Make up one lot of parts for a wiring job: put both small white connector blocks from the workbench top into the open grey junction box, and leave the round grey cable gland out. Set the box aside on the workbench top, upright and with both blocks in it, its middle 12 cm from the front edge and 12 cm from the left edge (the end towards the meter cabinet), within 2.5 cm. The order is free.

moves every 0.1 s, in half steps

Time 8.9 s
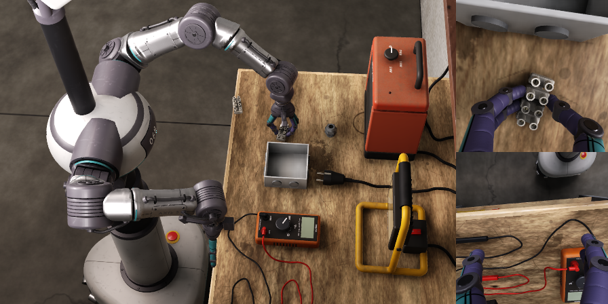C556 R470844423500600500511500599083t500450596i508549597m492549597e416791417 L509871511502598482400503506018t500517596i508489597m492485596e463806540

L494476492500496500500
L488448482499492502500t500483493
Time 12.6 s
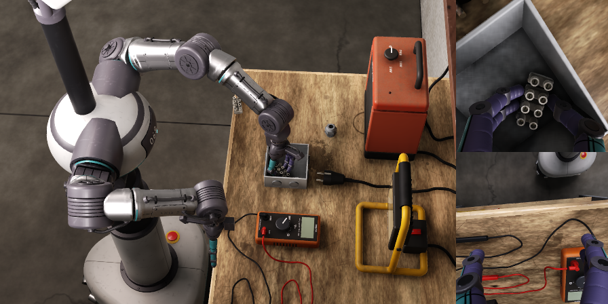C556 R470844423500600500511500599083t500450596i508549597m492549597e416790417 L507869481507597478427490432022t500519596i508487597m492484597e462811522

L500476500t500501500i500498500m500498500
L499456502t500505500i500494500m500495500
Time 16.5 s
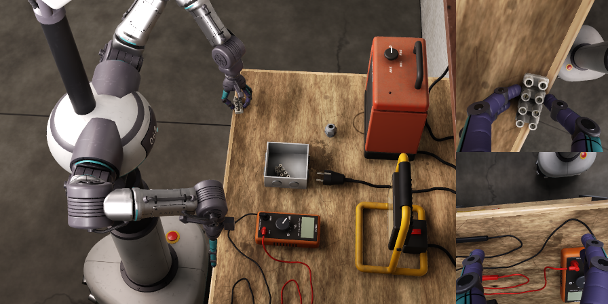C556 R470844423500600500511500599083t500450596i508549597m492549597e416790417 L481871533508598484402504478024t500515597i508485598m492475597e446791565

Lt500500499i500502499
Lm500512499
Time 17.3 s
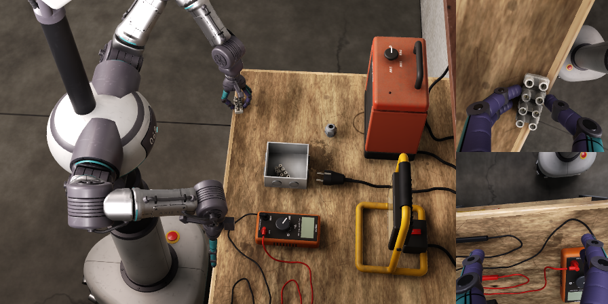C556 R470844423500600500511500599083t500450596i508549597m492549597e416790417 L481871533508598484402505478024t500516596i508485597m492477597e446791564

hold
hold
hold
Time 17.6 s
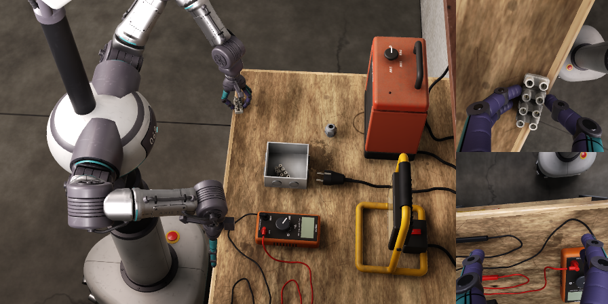C556 R470844423500600500511500599083t500450596i508549597m492549597e416790417 L481871533508598484402505478024t500516596i508486597m492478597e446791564

hold
Lm500508499
Lt500492497i500507498m500507498
Lt500486495i500511496m500512497
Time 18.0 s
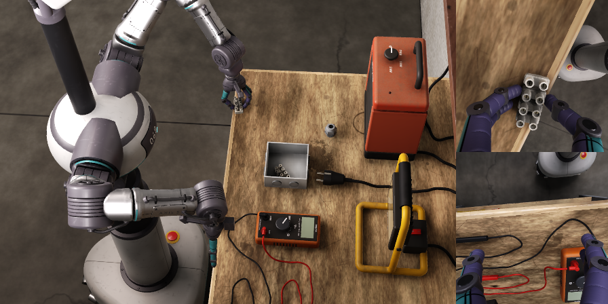C556 R470844423500600500511500599083t500450596i508549597m492549597e416790417 L481871533508598484402505478024t500516596i508486597m492478597e446791564

L499502498t500483493i500514495m500516496
L505482491i500515494
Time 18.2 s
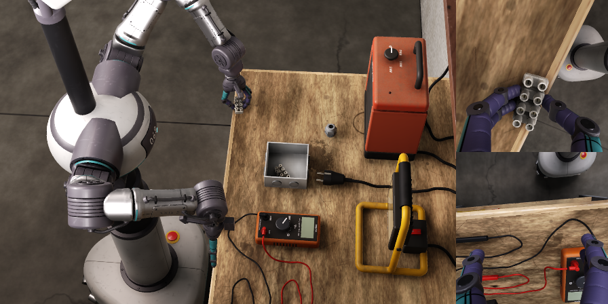C556 R470844423500600500511500599083t500450596i508549597m492549597e416791417 L481871533508598484402504478018t500513595i508485597m492482596e446791564

L514458479500502500500i500518493m500509498
L524436465t500490496i500514495m500504500
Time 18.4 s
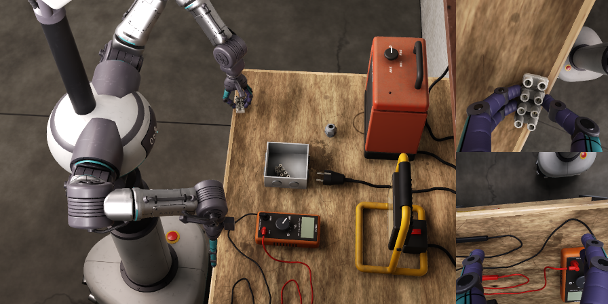C556 R470844423500600500511500599083t500450596i508549597m492549597e416791417 L482869532507598484402504479018t500513595i508486597m492483596e445790564

L535426452501504498500
L543438435501506496500i500513495
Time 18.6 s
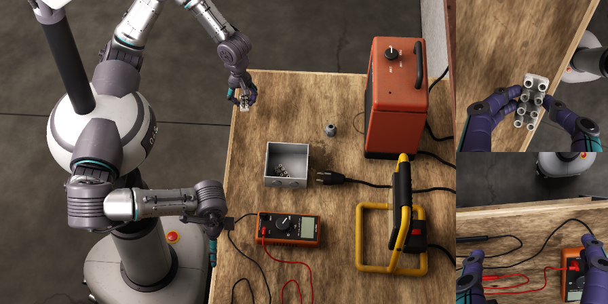C556 R470844423500600500511500599083t500450596i508549597m492549597e416790417 L486859526508598484402505480018t500514595i508486597m492483596e445789561

L550458421502508494500m500505499
L554476413502508494500
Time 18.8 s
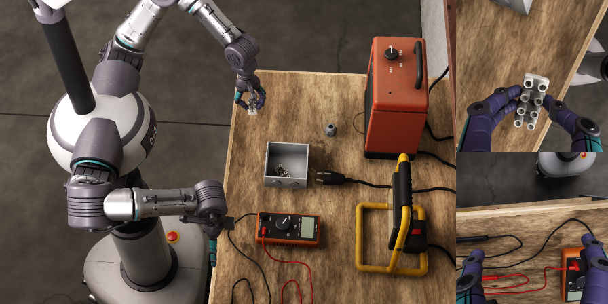C556 R470844423500600500511500599083t500450596i508549597m492549597e416790417 L492855518509598485402507483018t500514595i508486597m492483597e448789555

L555488410500508494500
L555494408500508492500
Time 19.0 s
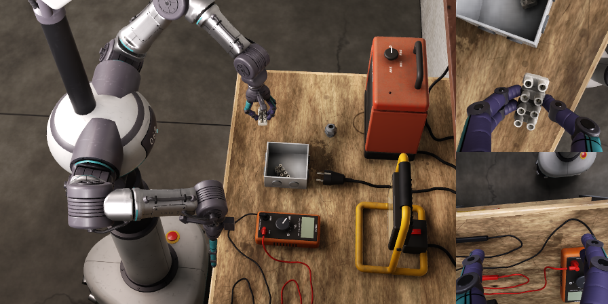C556 R470844423500600500511500599083t500450596i508549597m492549597e416790417 L496853511510598485401508485018t500514595i508486597m492483597e452792547

L555496410502508492500
L552496413502508492500
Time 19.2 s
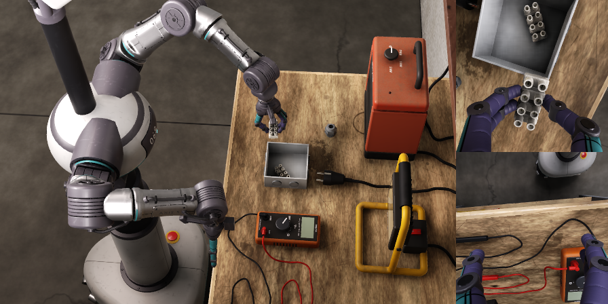C556 R470844423500600500511500599083t500450596i508549597m492549597e416790417 L502853501513598485401511488018t500514595i508486597m492483597e456796538

L548496418500508492500
L539496436500506494500
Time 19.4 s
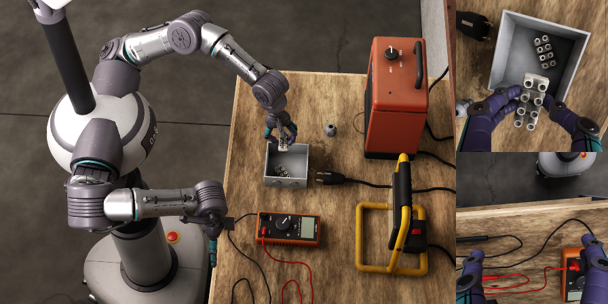C556 R470844423500600500511500599083t500450596i508549597m492549597e416790417 L509853489515598486401514493018t500514595i508486597m492483597e459803529

L527496458499504496500
L514496479
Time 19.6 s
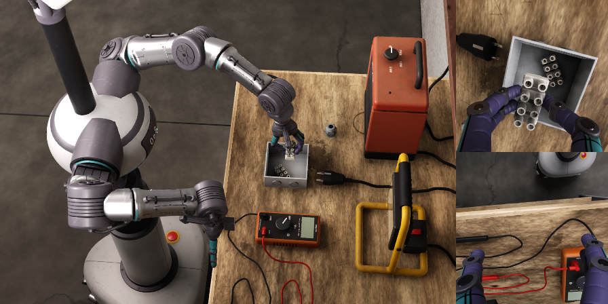C556 R470844423500600500511500599083t500450596i508549597m492549597e416790417 L512853484516598485401515494018t500514595i508486597m492483597e461808524

hold
hold
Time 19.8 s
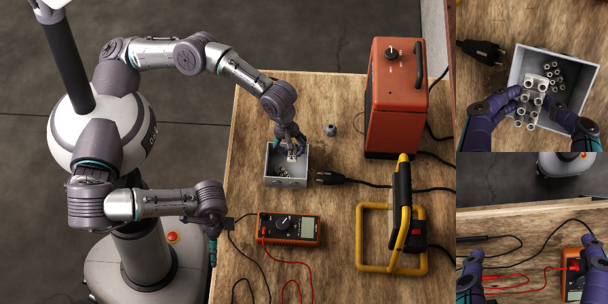C556 R470844423500600500511500599083t500450596i508549597m492549597e416790417 L513852483517597485401516494018t500514595i508486597m492483597e461809523

L499498502
L499502504
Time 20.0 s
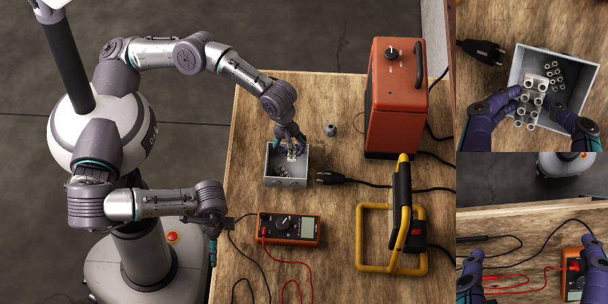C556 R470844423500600500511500599083t500450596i508549597m492549597e416790417 L513852483517597485401516494018t500514595i508486597m492483597e461809523

L500516515503498497500
L499534527505496495500
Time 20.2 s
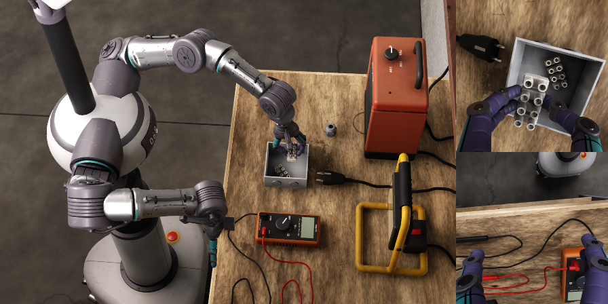C556 R470844423500600500511500599083t500450596i508549597m492549597e416790417 L513855485518597487402517494018t500514595i508486597m492483597e461808524

L497556524505498495500
L499570516e511510513
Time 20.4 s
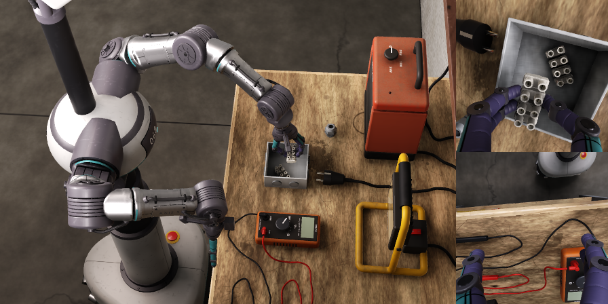C556 R470844423500600500511500599083t500450596i508549597m492549597e416790417 L512860487519597488402519493018t500514595i508486597m492483597e461807526

L500562508e512518508
L499544502e508516500
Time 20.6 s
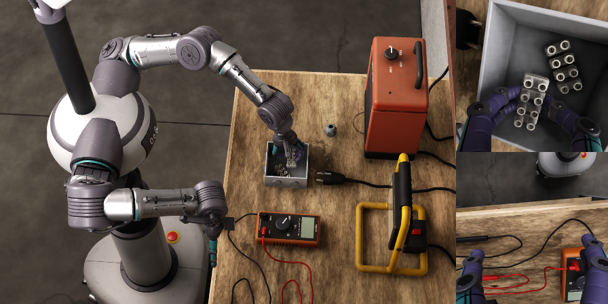C556 R470844423500600500511500599083t500450596i508549597m492549597e416790417 L513868488520597489402519494018t500514595i508486597m492483597e463809527

L498524499e504510499
hold
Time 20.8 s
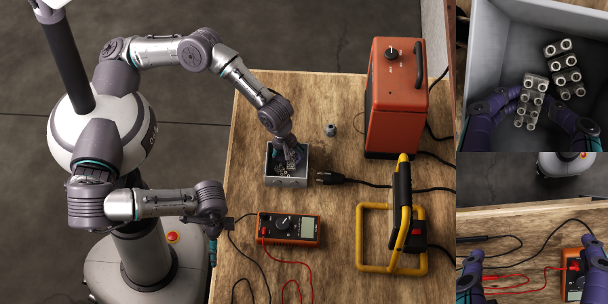C556 R470844423500600500511500599083t500450596i508549597m492549597e416790417 L512870488520597489402519494018t500514595i508486597m492483597e463810527

hold
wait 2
Lt500492497i500511496m500503499
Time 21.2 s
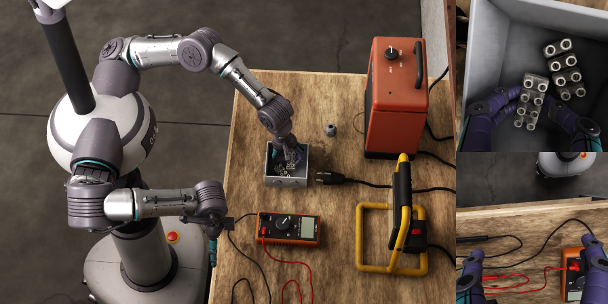C556 R470844423500600500511500599083t500450596i508549597m492549597e416790417 L512870488520597489402519493018t500514595i508486597m492483597e463811527

L500496500t500497499i500504499m500501500
Lt500501500i500499500m500499500
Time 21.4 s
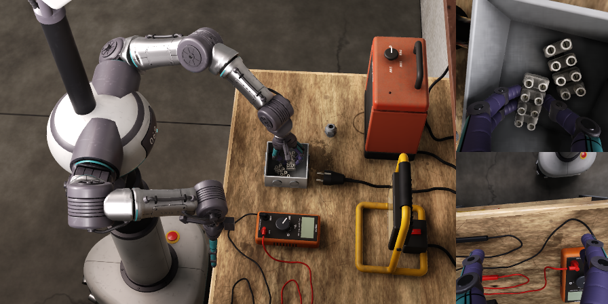C556 R470844423500600500511500599083t500450596i508549597m492549597e416790417 L512870488520597489402519493019t500514596i508486597m492483597e463810527

hold
Lt500501500i500499500m500499500
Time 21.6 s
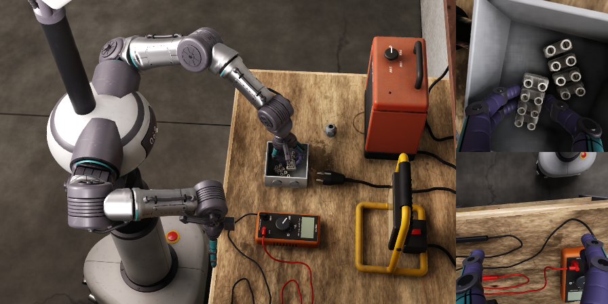C556 R470844423500600500511500599083t500450596i508549597m492549597e416790417 L512869488520597489402519494021t500515596i508484597m492482597e463810527

L499494502i500499500m500498500
L499476502t500503500i500497500m500497500
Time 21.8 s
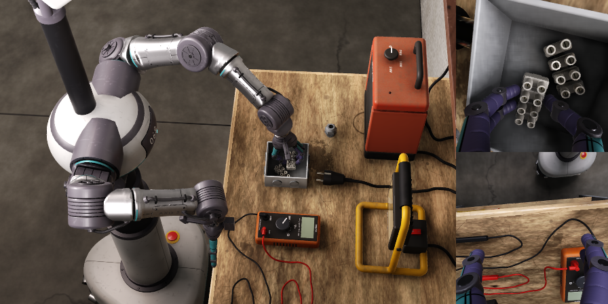C556 R470844423500600500511500599083t500450596i508549597m492549597e416790417 L512869488520597489402519494022t500516596i508484597m492481597e463810527

L500454500500498500500t500504500i500496500m500496500
L500430500498494499500t500504500i500496500m500498500
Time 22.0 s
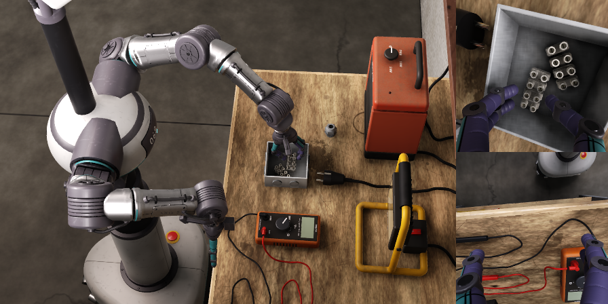C556 R470844423500600500511500599083t500450596i508549597m492549597e416790417 L512863488520597489402519492027t500518596i508481597m492479597e462808527

L498418501496490499500t500503500
L496440505492480500500t500502500m500501500
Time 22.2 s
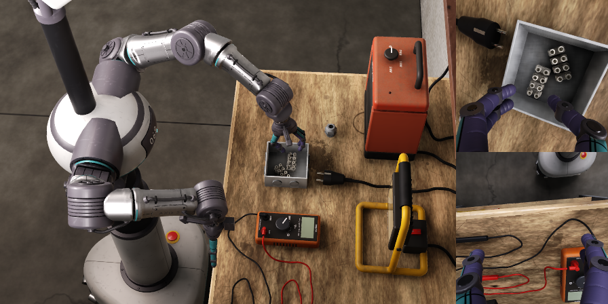C556 R470844423500600500511500599083t500450596i508549597m492549597e416790417 L512856488521597488402519489029t500520596i508480597m492478597e460805527

L498474508487472501500
L498494508485468500500t500501500
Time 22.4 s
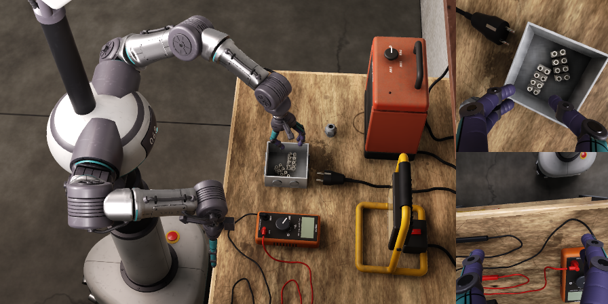C556 R470844423500600500511500599083t500450596i508549597m492549597e416790417 L512852489522596485405518475030t500521596i508480597m492479597e459803529

L496500507486466498500
L496500507486466498500
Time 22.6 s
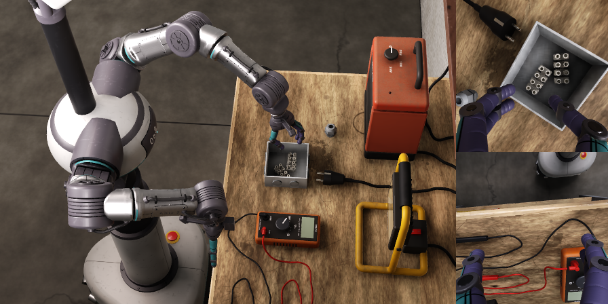C556 R470844423500600500511500599083t500450596i508549597m492549597e416790417 L512852490525595483409517462030t500521596i508480597m492479597e458801530

L497500510485466500500
L496500507485466500500
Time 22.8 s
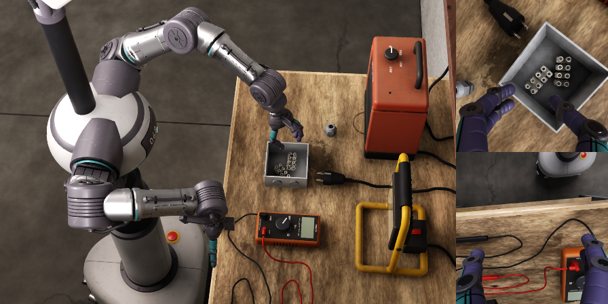C556 R470844423500600500511500599083t500450596i508549597m492549597e416790417 L512852491527595482413515453031t500521596i508480597m492479597e457799531

L496500507486466498500
L496500507486468498500
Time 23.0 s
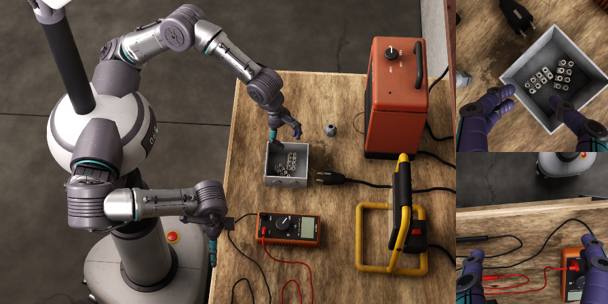C556 R470844423500600500511500599083t500450596i508549597m492549597e416790417 L511852492530593480422512439031t500521596i508480597m492479597e455797531

L496500507486468498500
L496500507485466500500
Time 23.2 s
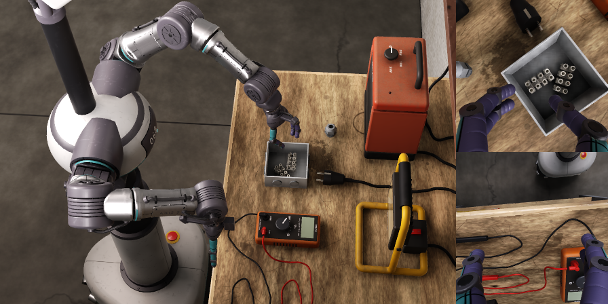C556 R470844423500600500511500599083t500450596i508549597m492549597e416790417 L511853492533592479430509429031t500521596i508480597m492479597e454795531

L496500507485466500500
L496500507486468498500
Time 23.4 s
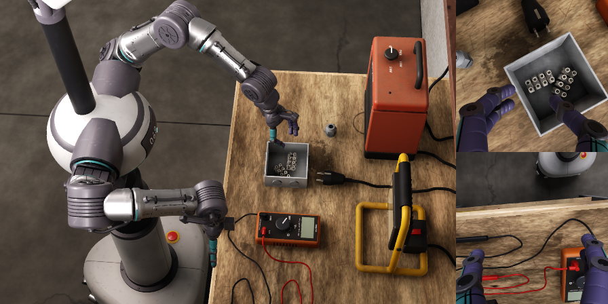C556 R470844423500600500511500599083t500450596i508549597m492549597e416790417 L510853493536591478440505420031t500521596i508480597m492479597e452794531

L496500507486468498500e487490501
L496500507486466498500
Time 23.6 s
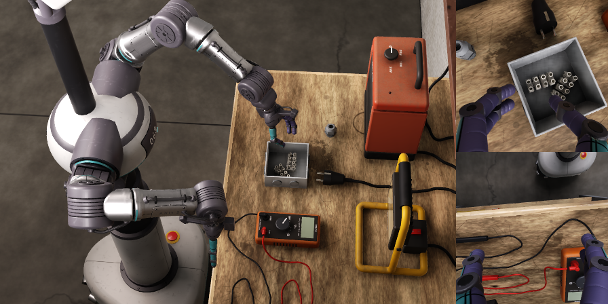C556 R470844423500600500511500599083t500450596i508549597m492549597e416791417 L510853494540589478450501413031t500521596i508480597m492479597e451793531

L498500508485466500500
L496500505485468500500
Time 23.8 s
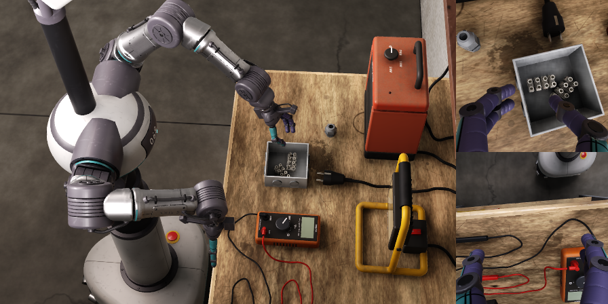C556 R470844423500600500511500599083t500450596i508549597m492549597e416791417 L510853495542588479461496408031t500521596i508480597m492479597e449792530

L496500505486468498500
L496500507486468498500
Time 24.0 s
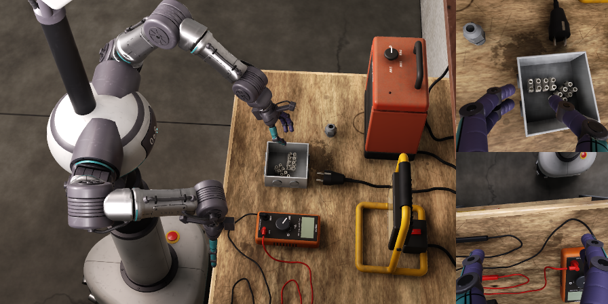C556 R470844423500600500511500599083t500450596i508549597m492549597e416791417 L510853495546587479473491404031t500521596i508480597m492479597e447791528

L496500507488470499500
L497500503490478499500
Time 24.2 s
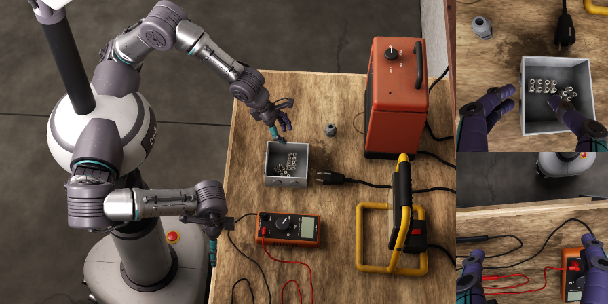C556 R470844423500600500511500599083t500450596i508549597m492549597e416791417 L509853496548586480481488403031t500521596i508480597m492479597e445790527

L499500504494484500500
hold
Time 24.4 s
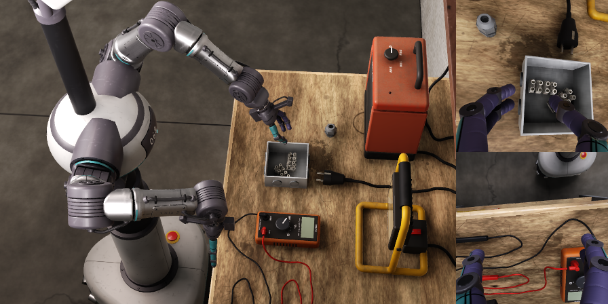C556 R470844423500600500511500599083t500450596i508549597m492549597e416791417 L509853496549585481487485402031t500521596i508480597m492479597e445790526

L500500500498498499500
hold
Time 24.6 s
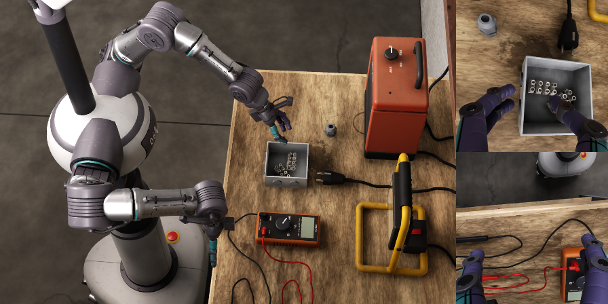C556 R470844423500600500511500599083t500450596i508549597m492549597e416791417 L509853496549585481488485402031t500521596i508480597m492479597e444790526

hold
L501516502t500499500i500503499m500502500
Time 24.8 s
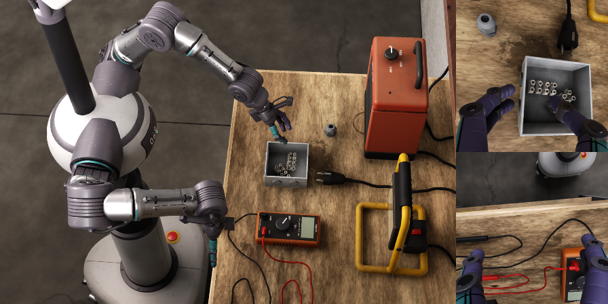C556 R470844423500600500511500599083t500450596i508549597m492549597e416791417 L509853496549585481488484402030t500521596i508480597m492479597e444790526

L503532503502498501500m500501500
L503544503t500493498i500507498m500505499
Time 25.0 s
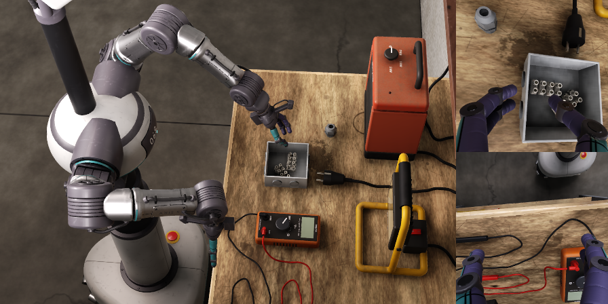C556 R470844423500600500511500599083t500450596i508549597m492549597e416791417 L510856497549585481489485402029t500521596i508481597m492480597e446791525

L503546503500498500500t500498500i500501500m500502500
L503540503t500495499i500504499m500504499
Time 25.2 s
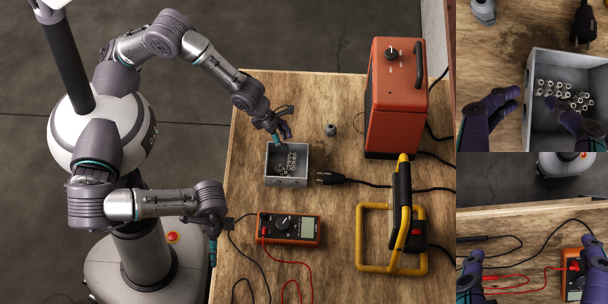C556 R470844423500600500511500599083t500450596i508549597m492549597e416791417 L510861497549585482489485402023t500517595i508484596m492482596e448793524

L502530501t500501501i500499501m500500501
L500516500
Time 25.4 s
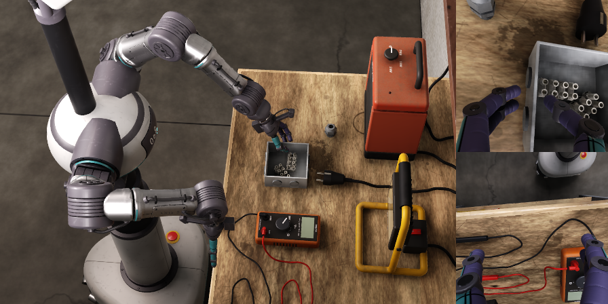C556 R470844423500600500511500599083t500450596i508549597m492549597e416791417 L510865497549585482490485402022t500517595i508484596m492483597e449795523

L500504500i500498501
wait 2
Lt500497500i500504500m500505500
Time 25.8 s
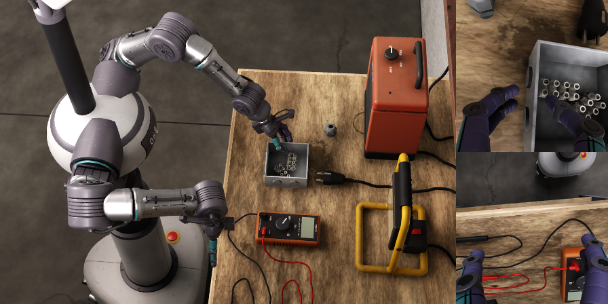C556 R470844423500600500511500599083t500450596i508549597m492549597e416791417 L510866497549585482490485402024t500518596i508483597m492482597e449795523

Lt500495500i500505500m500506500
Li500505500m500506499
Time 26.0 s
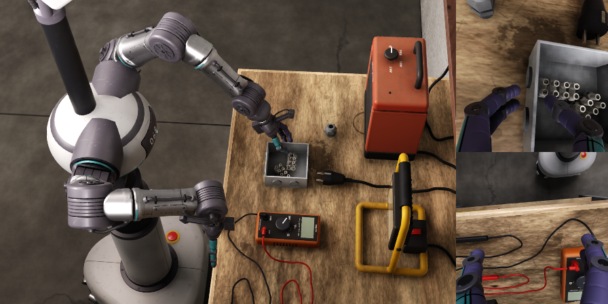C556 R470844423500600500511500599083t500450596i508549597m492549597e416791417 L510866497549585482490485402020t500516596i508485597m492485597e449795523

Lt500495500i500506500m500506499
Lt500495500i500506500m500506500
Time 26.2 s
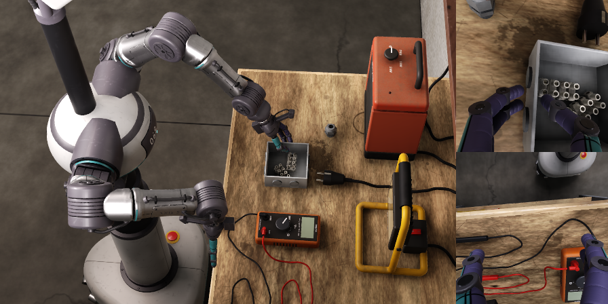C556 R470844423500600500511500599083t500450596i508549597m492549597e416791417 L510865497549585482490485402014t500513596i508488597m492488597e449795523

Lt500495500i500506500m500505500
Lt500495500i500506500m500505500
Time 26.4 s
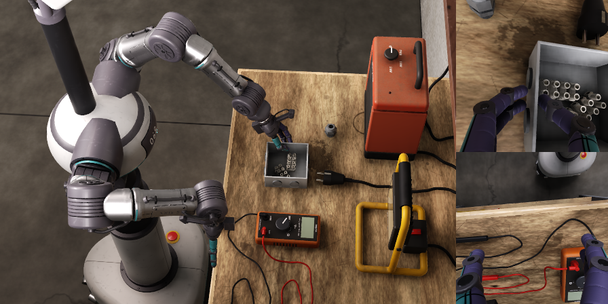C556 R470844423500600500511500599083t500450596i508549597m492549597e416791417 L510865497549585482490485402008t500510596i508491597m492491597e449795523

Lt500495500i500506500m500506500
Lt500495500i500506500m500506500
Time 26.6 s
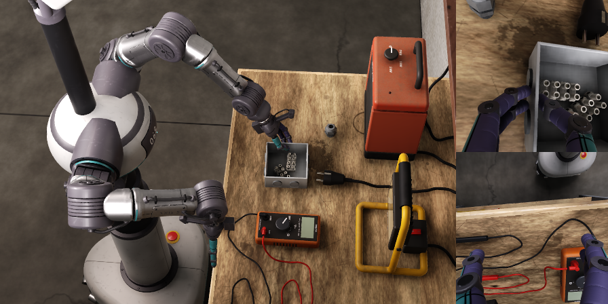C556 R470844423500600500511500599083t500450596i508549597m492549597e416791417 L510865497549585482490485402003t500508596i508494597m492493597e449795523

Lt500499499i500502499m500503499
Lt500487493i500510494m500510494
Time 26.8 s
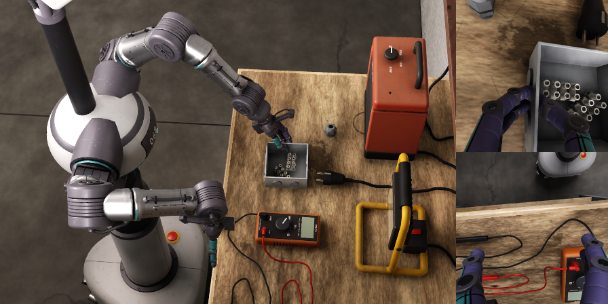C556 R470844423500600500511500599083t500450596i508549597m492549597e416791417 L510865497549585482490485402001t500507597i508496598m492494598e449795523

Lt500477483i500518488m500518488
Lt500471474i500524482m500523483
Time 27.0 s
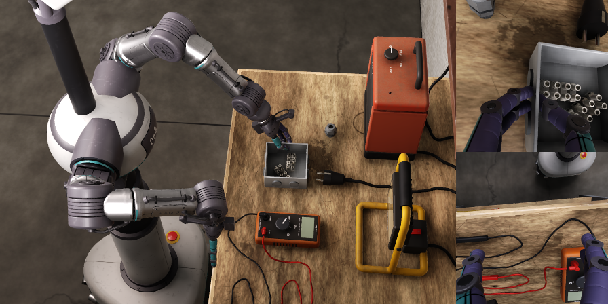C556 R470844423500600500511500599083t500450596i508549597m492549597e416791417 L510866497549585482490485402000t500506596i508497596m492496596e449795523

Lt500472476i500522484
L501488504t500475479i500520486m500520487
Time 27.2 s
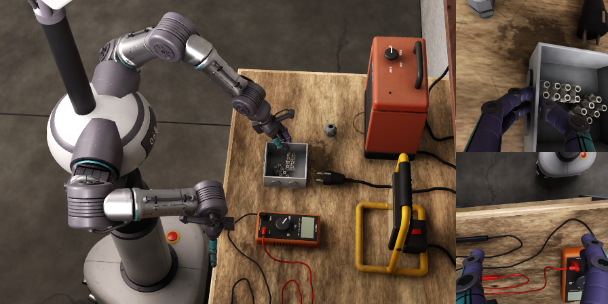C556 R470844423500600500511500599083t500450596i508549597m492549597e416791417 L510866497549585482490485402000t500505595i508498596m492496596e449795523

L500466515t500480486i500516491m500515491
L498450535
